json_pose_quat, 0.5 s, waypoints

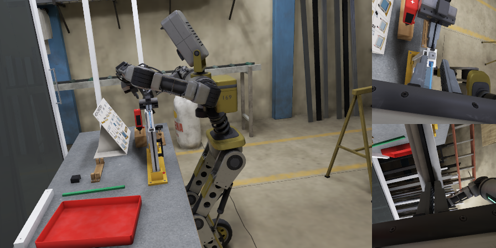R 314 -203 979, 1 97 -25, -100 1 0, 4. L 352 -123 1096, -29 -59 -75, -95 11 28, 24. Base. Camera 307 1520 1436, -11 -95 -31, -99 14 -8
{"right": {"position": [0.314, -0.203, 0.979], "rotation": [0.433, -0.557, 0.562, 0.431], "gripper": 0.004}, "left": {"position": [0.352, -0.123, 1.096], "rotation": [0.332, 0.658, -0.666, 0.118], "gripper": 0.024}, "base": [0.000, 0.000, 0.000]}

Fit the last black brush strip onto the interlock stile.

{"right": {"position": [0.315, -0.203, 0.969], "rotation": [0.432, -0.557, 0.563, 0.431], "gripper": 0.024}}
